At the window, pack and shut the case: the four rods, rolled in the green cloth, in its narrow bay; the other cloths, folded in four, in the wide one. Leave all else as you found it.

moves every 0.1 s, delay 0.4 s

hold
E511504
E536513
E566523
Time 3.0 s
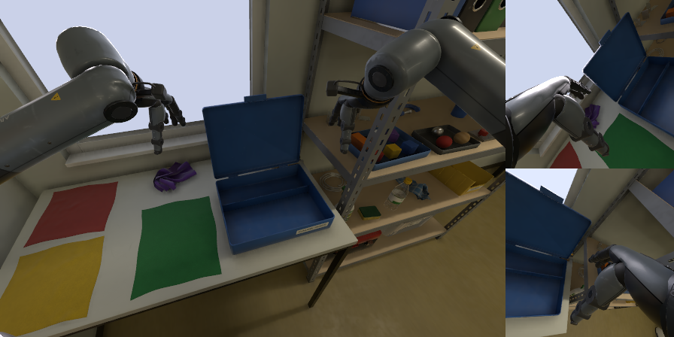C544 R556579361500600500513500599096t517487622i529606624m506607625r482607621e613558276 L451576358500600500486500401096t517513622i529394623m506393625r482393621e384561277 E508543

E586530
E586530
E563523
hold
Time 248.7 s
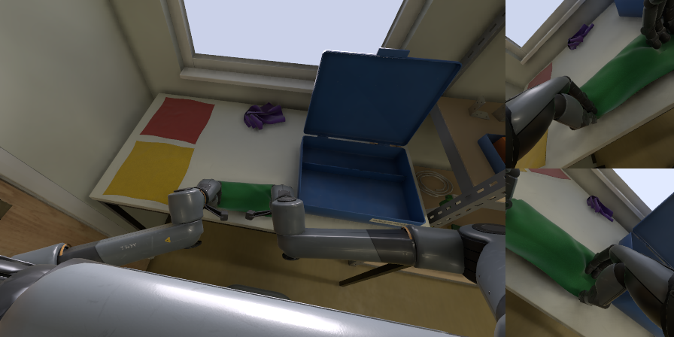C557 R520667319499600499513501599036t516520624i526572624m506573625r485573621e601595267 L471666325499600498482498402000t515462624i524448625m506450626r487453621e392597256 E510556

R500503500
hold
R500503500
hold
hold
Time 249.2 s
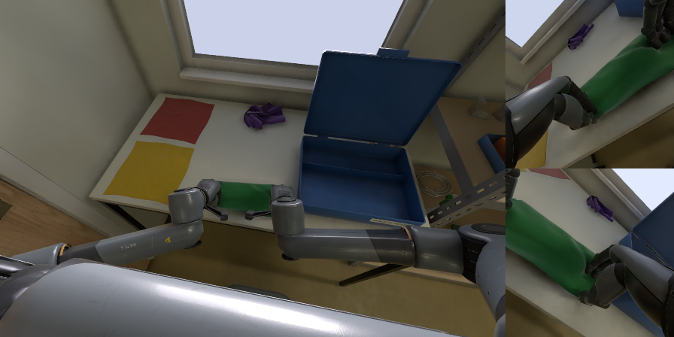C557 R520667319499600499513501599036t516520624i526573625m506573625r485573621e601595267 L471666325499600498482498402000t515462624i524448625m506450626r487453621e392597256 E510556

R500503501t500506500i499494500m500495500r501494500
hold
R501504501i499494500m500495500r501494500
R501504501t500505500i499494500m500494500r501494499
R501503501t500504500i499494500m500495500r501494500
R501504501t500504500i499494500m500494500r501494500
R501504501t500505500i499494500m500494500r500495500
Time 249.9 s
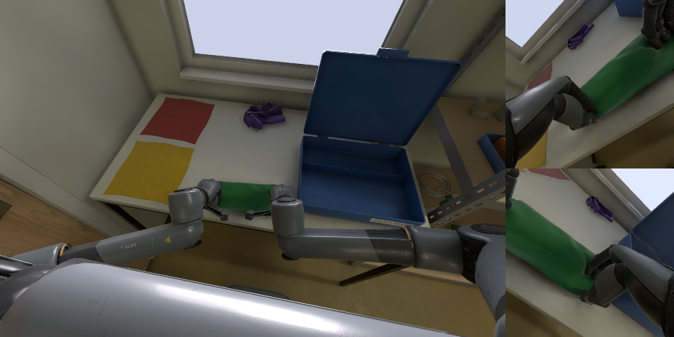C557 R520667320499600500513500599029t516524624i525569625m506570625r485569621e601595267 L471666325499600498482498402000t515462624i524448625m506450626r487453621e392597256 E510556

Rt500505500i499494500m500494500r501494500
R500504501t500506500i499494500m500494500r501494500
Rt500506500i499493500m500494500r500494500
R501504501t500506500i499493500m500494500r501494500
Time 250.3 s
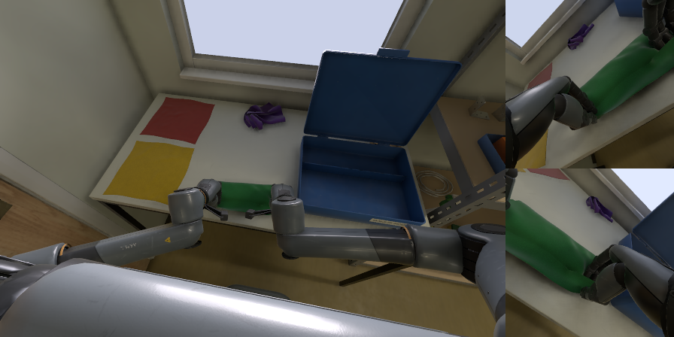C557 R520667320499600500513501599018t516528624i525562625m506563625r486562621e601595267 L471666325500600498482498402000t515462624i524448625m506450626r487453621e392597256 E510556

Rt500507500i499493499m500494500r501494500
R501504501t500507499i499493498m500494499r501494500
Rt501505499i500496499m500498499
R501504501t502515495i499491496m500495497
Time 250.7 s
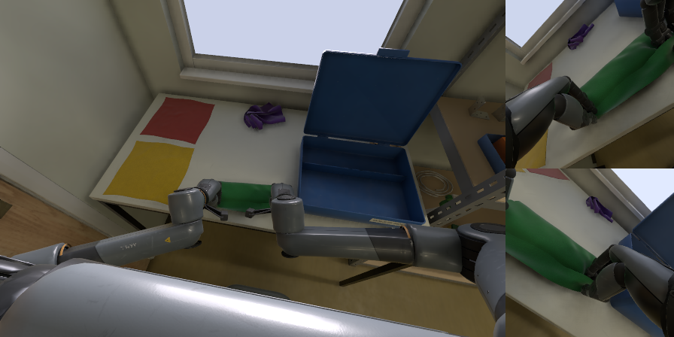C557 R520667321499600500513501599007t516533624i524556625m506557625r487556621e600595267 L471666325500600498482498402000t515462624i524448625m506450626r487453621e392597256 E510556

Rt503525491i499485494m500492496
Rt504531487i499482492m500490495
Rt504530487
hold
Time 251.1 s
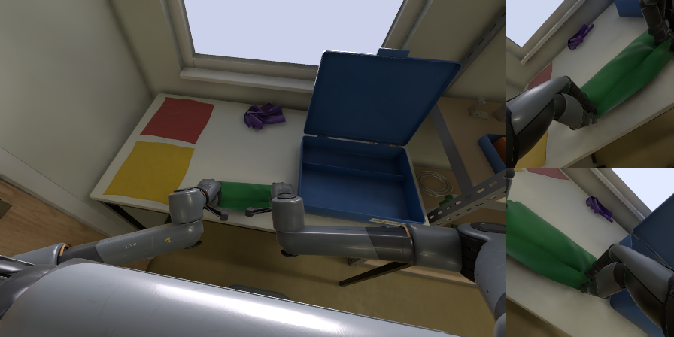C557 R520667322499600499513501599000t516535625i524552625m506552626r487548622e600595267 L472666325500600499482498402000t515462624i524448625m506450626r487453621e392597256 E510556

hold
hold
hold
hold
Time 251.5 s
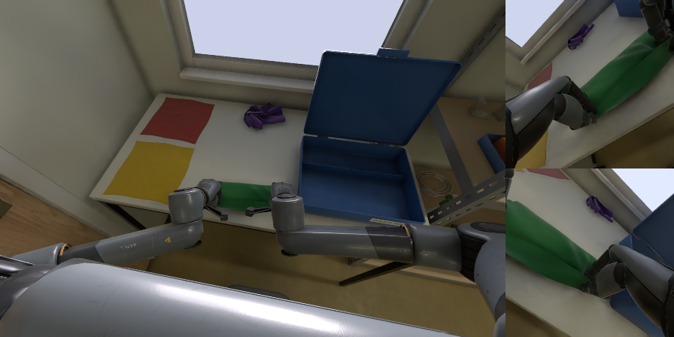C557 R520667322499600499513501599000t516537624i524551625m506552625r487548621e600595267 L472666325500600498482498402000t515462624i524448625m506450626r487453621e392597256 E510556

hold
hold
hold
R501502500 L499500500
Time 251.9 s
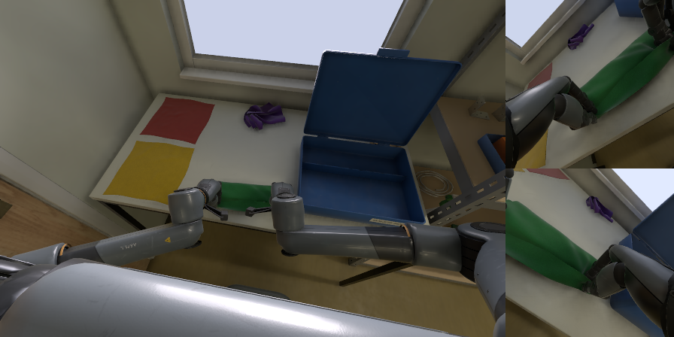C557 R520667322499600499513501599000t516537624i524551625m506552625r487548621e600595267 L472666325500600498482498402000t515462624i524448625m506450626r487453621e392597256 E510556

R501500500 L500498500500500500500
R501497500500501499500 L500494501501500500500
R501493501 L501490502
R500490502501501500500 L501487503
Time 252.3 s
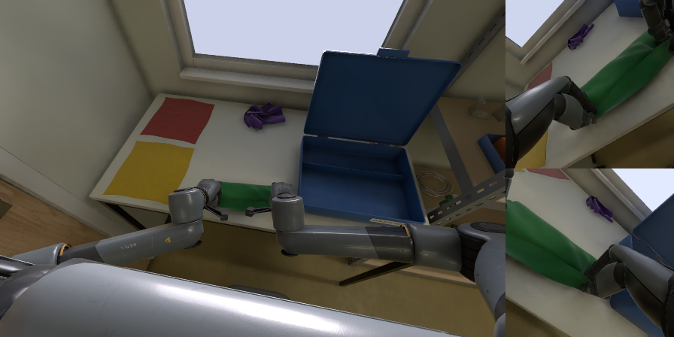C557 R520667322499600499513501599000t516537624i524551625m506552625r487548621e600595267 L472666325500600498482498402000t515462624i524448625m506450626r487453621e392597256 E510556

R500489503 L501486504501499500500
R501489504 L501486506
R502489505 L501486507
R501489506 L501487508
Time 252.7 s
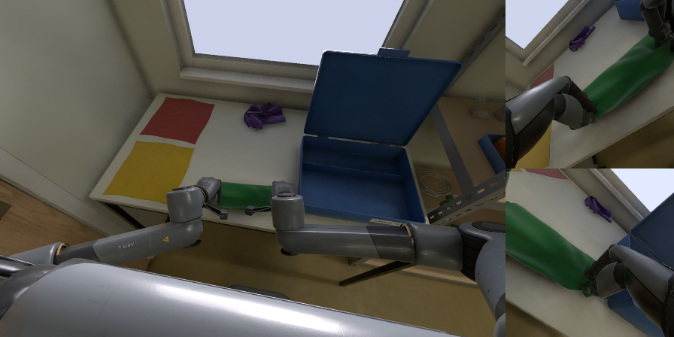C557 R521665321500600499514501599000t515538624i524551625m506552625r487548621e601594267 L472663325500600499482499402000t515461624i524449625m506451625r487453621e391597255 E510556

R501490507 L502487509
R501491508 L502489510
R501492508 L502490510
R501492508e500493506 L502490511
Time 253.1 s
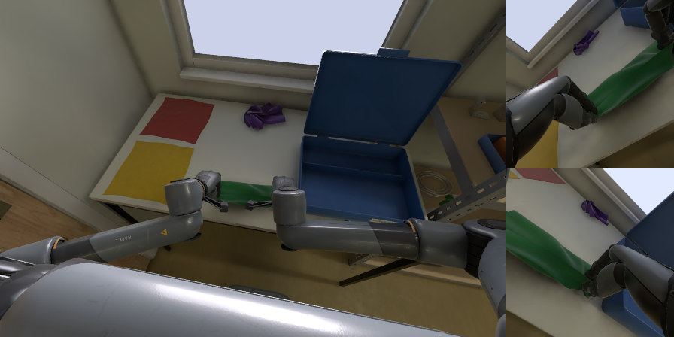C557 R521660323500600500514500599000t515538624i524551625m506552625r487548621e601593268 L472657328500600500483500402000t515461624i524449625m506451625r487453621e391596257 E510556

R502492509 L502490512
R502493510 L502491513
R502494510 L502493513e501498512
R502495510 L502494513
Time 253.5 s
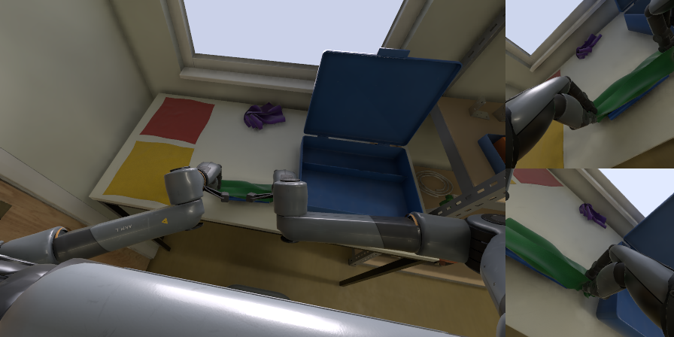C557 R522656327500600500514500599000t515538624i524551625m506552625r487548621e602591269 L473652332500600500483500402000t515461624i524449625m506451625r487453621e391595260 E510556

R503495510 L502494514
R503495511 L503494515
R502497511 L503496514
R502498511 L502498514
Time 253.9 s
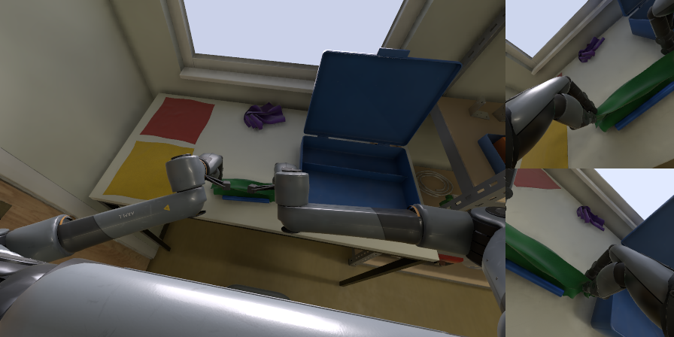C557 R523653331500600499514501599000t515538624i524551625m506552625r487548621e602589271 L474648338500600500483500402000t515461624i524449625m506451625r487453621e392594265 E510556

R502499511 L502499515
R502500512 L503500515
R502501512 L503501515
R502501511e497496505 L502502515
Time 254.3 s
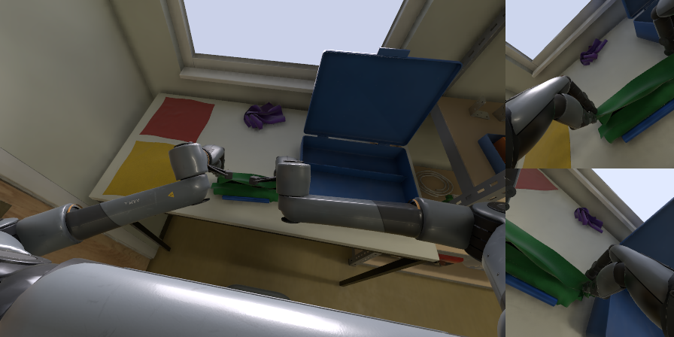C557 R523652335500600500514500599000t515538624i524551625m506552625r487548621e602588273 L475646343500600500483500402000t515461624i524449625m506451625r487453621e394595270 E510556

R503502511 L502503514
R503503511 L503504514
R502503511 L503504514
R502502511 L502504514
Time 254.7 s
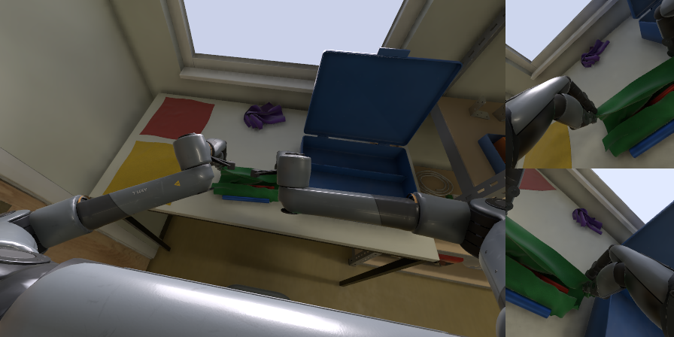C557 R524652341500600499514501599000t515538624i524551625m506552625r487548621e601587274 L476647350500600500483500402000t515461624i524449625m506451625r487453621e397596274 E510556

R502503511 L502504514
R502504511 L502506513
R502505510 L503507513
R502506510 L502508512
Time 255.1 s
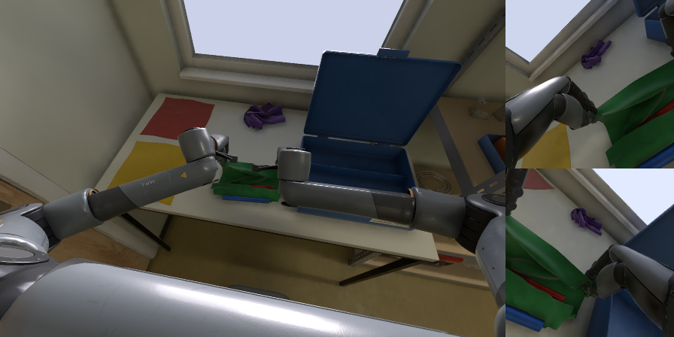C557 R525653345500600499514501599000t515538624i524551625m506552625r487547621e599587276 L477648356500600500483500402000t515461624i524449625m506451625r487453621e400597277 E510556

R502506509 L502509512
R502507509 L502510511
R502508508 L502510510
R501507507 L501510509
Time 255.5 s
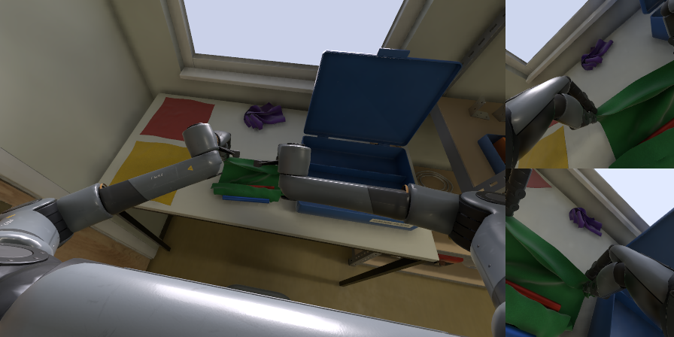C557 R526655350500600499514501599000t515538624i524551625m506552625r487547621e598587277 L478651363500600500483500402000t515461624i524449625m506451625r487453621e403598280 E510556

R501506506 L501508507e504500505
R501505504 L501506505
R501504503e498498503 L500505503
hold
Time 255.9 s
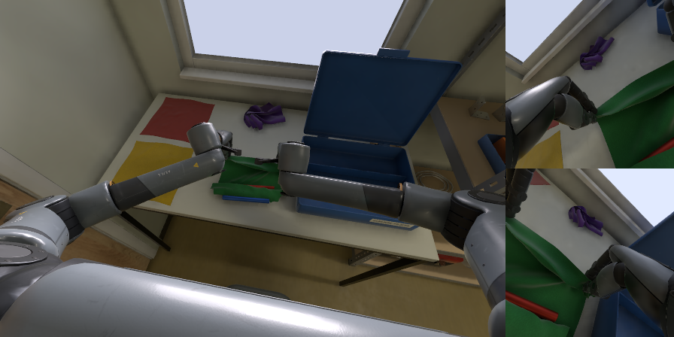C557 R527659354500600499514501599000t515538624i524551625m506552625r487547621e596588278 L479656367500600500483500402000t515461624i524449625m506451625r487453621e407599283 E510556

hold
L500500500
hold
hold
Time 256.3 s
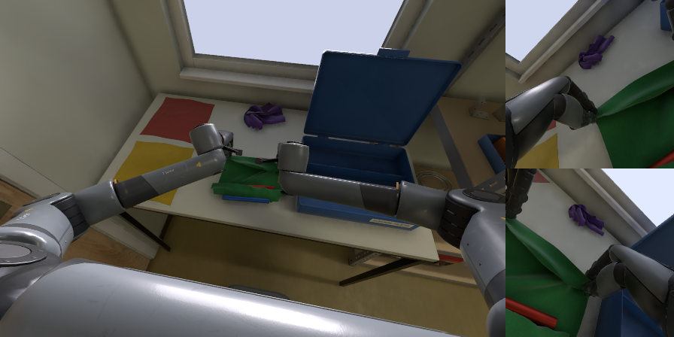C557 R527661356500600499514500599000t515538624i524551625m506552625r487547621e594588279 L480658369500600500483500402000t515461624i524449625m506451625r487453621e408600284 E510556

hold
hold
hold
hold
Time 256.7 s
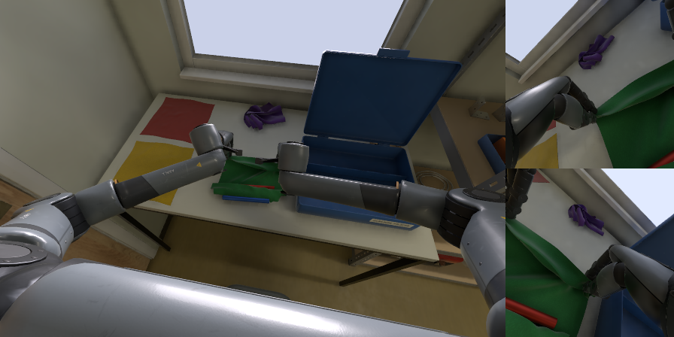C557 R527661356500600500514500599000t515538624i524551625m506552625r487547621e594588279 L480658369500600500483500402000t515461624i524449625m506451625r487453621e409600284 E510556

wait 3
R500501501 L500501501
R500502502 L500502503
R501503503 L501504505
R501503505 L501505506
R501504506 L502505507500501499500
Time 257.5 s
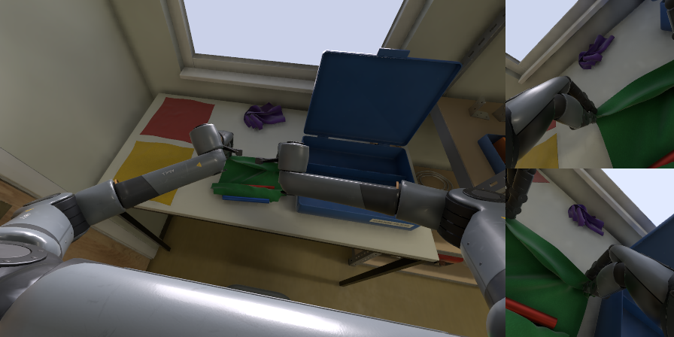C557 R527661356500600500514500599000t515538624i524551625m506552625r487547621e594588279 L480658369500600500483500402000t515461624i524449625m506451625r487453621e409600284 E510556

R501504507 L502506508
R501504507 L501506508
R502504508 L501506509
R502504508500501500500 L502505510
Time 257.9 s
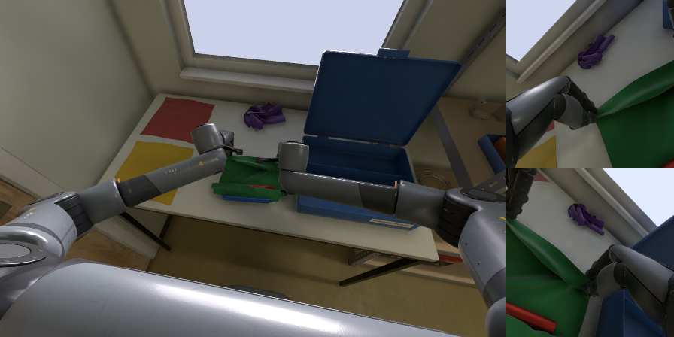C557 R528662358500600500514500599000t515538624i524551625m506552625r487547621e594588279 L480660371500600500483500402000t515461624i524449625m506451625r487453621e410600285 E510556

R501504507 L502504510
R501503508 L502504510
R502503508 L502504510
R502503507 L501503509
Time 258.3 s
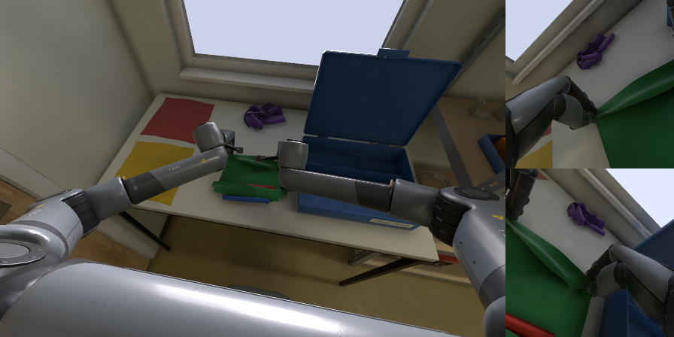C557 R528664361500600499514500599000t515538624i524551625m506552625r487547621e592588280 L481663375501600500482500402000t515461624i524449625m506451625r487453621e413601287 E510556

R501502506 L501502508
R501501505 L501501506
R501501503 L501501504
L500500502
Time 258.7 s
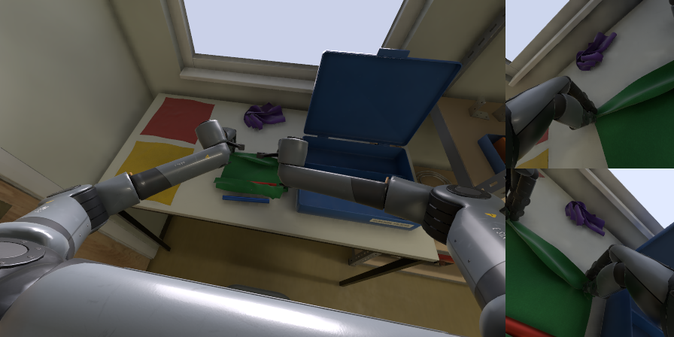C557 R529665364500600499515501599000t515538624i524551625m506552625r487547621e589589282 L482664379501600500482500402000t515461624i524449625m506451625r487453621e416601290 E510556

L500500501
R500500500
L500500500
hold
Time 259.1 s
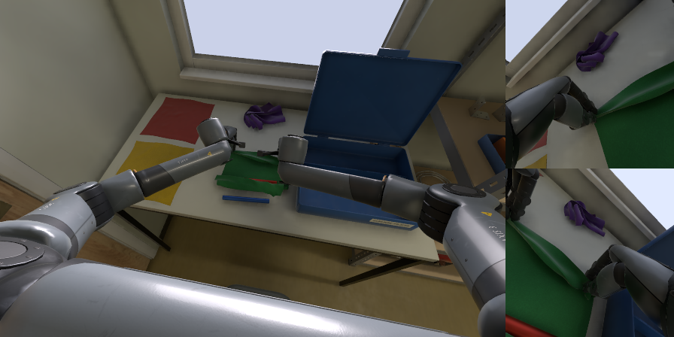C557 R529666366500600499515501599000t515538624i524551625m506551625r487547621e588589282 L482665382501600500482500402000t515462624i524449625m506451625r487453621e418601291 E510556

R501500501t504524490i499486494m500495497r500503500 Lt504476490i499513495m500506496r500497501
Rt502507496i500501499m500506499r499511501 L500500501t503493496i500496500m500493499r499492500
R500500502t502489500i501515501m500518501r498520500 Lt502511499i501484500m500483500r498482501
R500500502t501483500i502519500m500516500r498520500 L500500501t502518500i502480500m500480500r498481500
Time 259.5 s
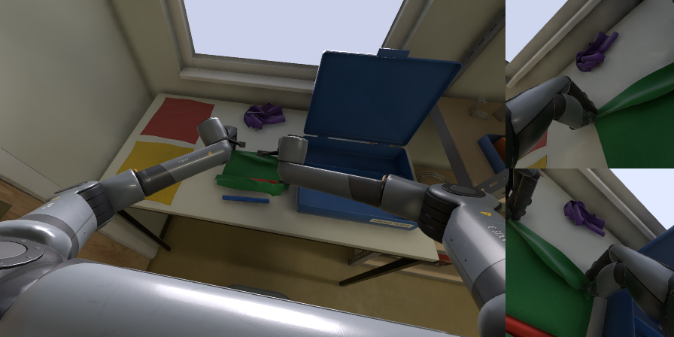C557 R529666366500600499515501599000t515538624i524551625m506551625r487547621e588589282 L482665382501600500482500402000t515462624i524449625m506451625r487453621e418601291 E510556

R500500502t501480501i502519500m500515500r499514499 L500500501t501521500i502480497m500484499r499487500
R500500502t500489500i501510499r499508499 L500500501t500512500i501489498m500491499r499491499
R500500502t500497500m500504500 L501500501t500503500i500497500m500496500r499494500
R501500502
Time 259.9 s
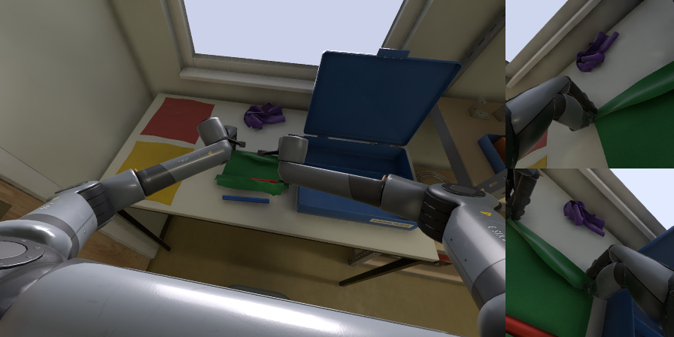C557 R529666367500600499515500599001t516538623i524554625m506558624r487557622e588589282 L482665383501600500482500402000t516461623i524445626m506445625r487445621e418601291 E510556

L501500501
R500499502
R500499502 L500499501
R500500502 L500499501
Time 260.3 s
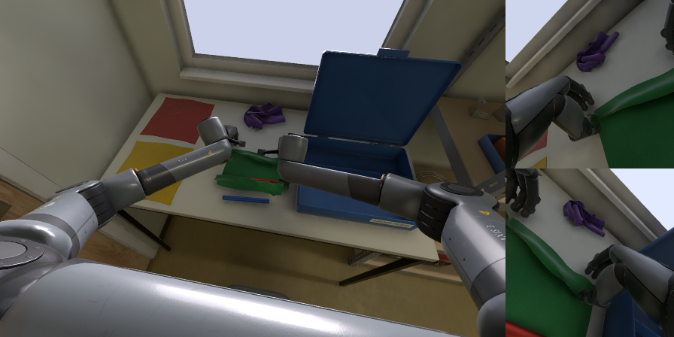C557 R529666368500600499515501599035t517520624i526572625m506572625r485572621e587589283 L482665383501600500482500402036t517480623i526427624m506428624r485430621e419601292 E510556

R500500501
hold
hold
R500496500 L500496500
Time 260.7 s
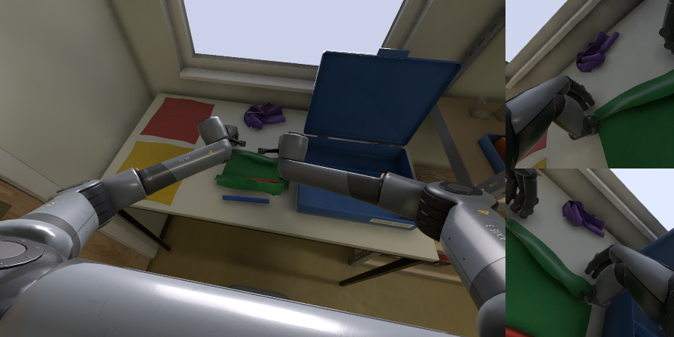C557 R530666369500600499515501599034t517521624i526572625m506572625r485573621e587589283 L482665383501600500482500402034t517478623i526428625m506428625r485428621e419601292 E510556

R500492500 L500491500
R500486500e507492502 L500484500
R500482499e508490502 L500480500
R501479498500500500500e510490500 L498476496
R501477495e511490499 L496475492
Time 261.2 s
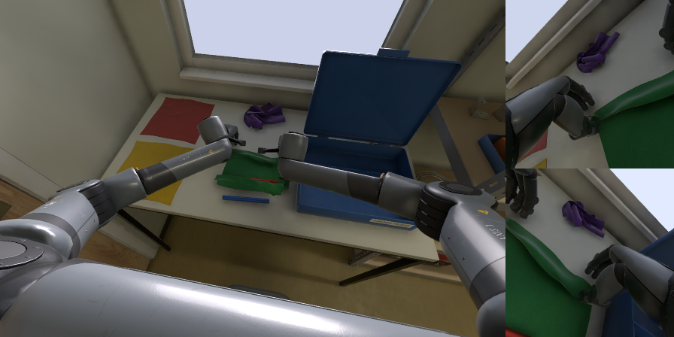C557 R530666369500600499515501599034t517521624i526572625m506572625r485573621e587589283 L482665384501600500482500402034t517478623i526428625m506428625r485428621e419601292 E510556

R504477491e514491497 L491477487
R505479486500501500500e516492495 L489481482
R506483483 L487486478e478492488
R506486481500501500500 L487488478
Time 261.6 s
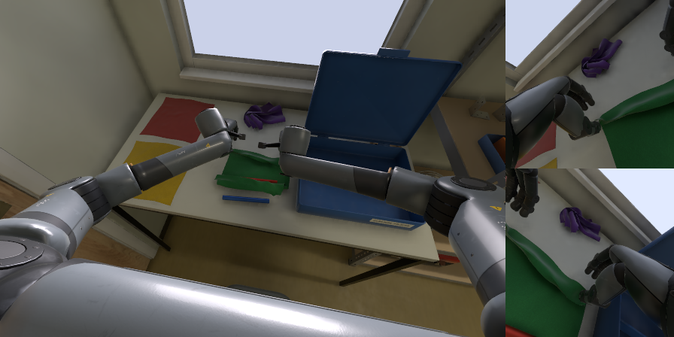C557 R530658369500600500515500599034t517521624i526572625m506572625r485573621e590585284 L482656383501600500482500402034t517478623i526428625m506428625r485428621e416598292 E510556

R507489482500502500500 L487492479
R506492484 L489495481499500501500
R504494488 L492496486
R503497491 L494498491
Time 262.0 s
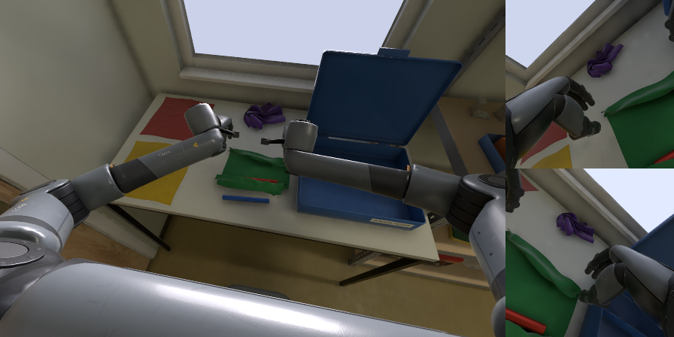C557 R532649363500600500516500599034t517521624i526572625m506572625r485573621e597581282 L477648376501600500482500402034t517478623i526428625m506428625r485428621e407595288 E510556

L497500495
R500500499
R500500500 L500500500
hold
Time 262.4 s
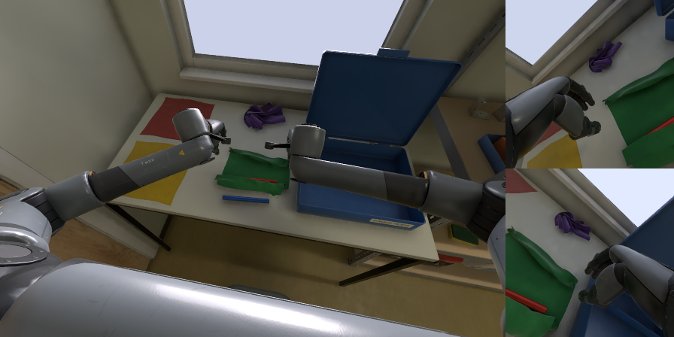C557 R534645357500600501517499598034t517521624i526572625m506572625r485573621e602581278 L473645368500600500482500402034t517478623i526428625m506428625r485428621e401593283 E510556

R499500499t500504500i500497500m500497500r500498500 L499500500
R495500495t500505500i500498500m500499500r500496500 L497500497501500500500
R488500491t501512498i500495499m500497499 L493501494502500499500
R480500485t500503500i500499500m500499500 L488501490502500499500
R473501479t500498500i500499500m500498500 L484501486503500500500
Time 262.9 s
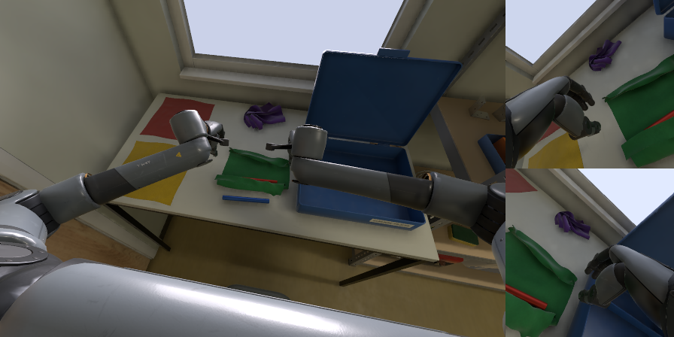C557 R535645355500600500517500598034t517521624i526572625m506572625r485573621e603580277 L472645367500600500482500402034t517478623i526428625m506428625r485428621e400593282 E510556

R468503475500499500500e488509504 L481502483504500499500
R464505472t500497500e484510506 L478502481504500499500
R463507471500499500500e481513506 L477502481504500499500
R462509471499498500500e478515505 L477503481505499499500
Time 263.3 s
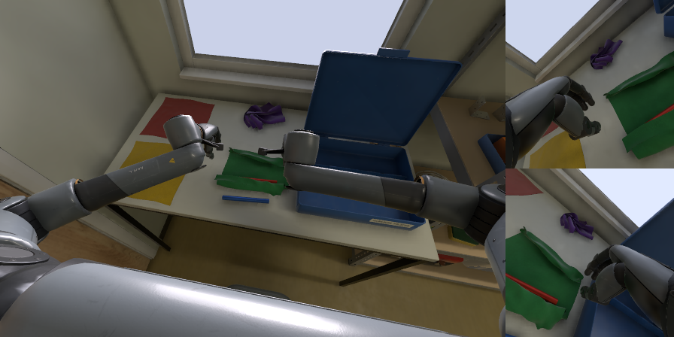C557 R528645350500600500517500598023t517529623i525569624m506570624r485569621e601582277 L468645364501600502482502402034t517478623i526428625m506428625r485428621e397592278 E510556

R463514473499498500500e476516504 L478503480505500500500
R466519476499498500500e476516502 L478503481504500500500
R472522480e478515500 L480503483503500499500
R477523484499499501500e481513499 L483502485503500499500
